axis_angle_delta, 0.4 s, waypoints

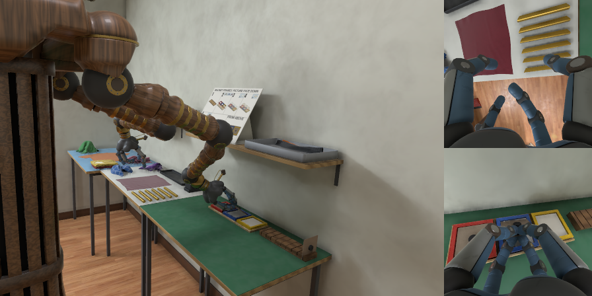R 816 26 71, 75 -32 -58, -64 -59 -50, 3, tips 0 -12 178, 11 -1 178, -1 11 178, -12 0 177. L 543 630 195, 30 17 -94, 49 -87 0, 123, tips 0 83 179, 70 0 179, 0 -60 179, 13 0 156. Base. Camera -209 -1042 627, 65 74 -17, 76 -65 5

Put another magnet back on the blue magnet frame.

right position: 0.3 -0.1 -0.2; rotation: -0.66 0.15 0.73 2.1; gripper: 0.0; thumb: 0.0 1.2 -0.7; index: -1.5 0.4 -0.9; middle: 0.4 -1.4 -0.9; ring: 1.2 -0.7 -0.7
left position: 0.0 0.0 0.0; gripper: 12.3; thumb: 0.0 0.0 0.0; index: 0.0 0.0 0.0; middle: 0.0 0.0 0.0; ring: 0.0 0.0 0.0
base: 0.0 0.0 0.0
